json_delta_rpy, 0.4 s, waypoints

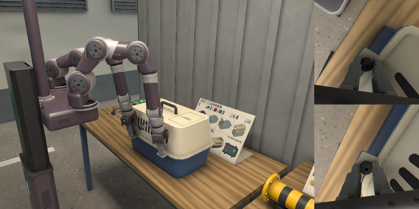R 363 -364 169, 21 2 -98, 74 65 17, 25. L 354 -103 167, 19 0 -98, 88 44 18, 25. Base. Camera -287 -1182 780, 57 75 -33, 80 -61 0

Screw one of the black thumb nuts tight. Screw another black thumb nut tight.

{"right": {"position": {"x": 2.8, "y": 0.5, "z": -1.3}, "rotation": {"roll": 5.9, "pitch": 1.2, "yaw": -26.6}, "grip": 0.42}, "left": {"position": {"x": 0.5, "y": -0.8, "z": -0.9}, "rotation": {"roll": 5.5, "pitch": 1.3, "yaw": -26.8}, "grip": 0.43}}
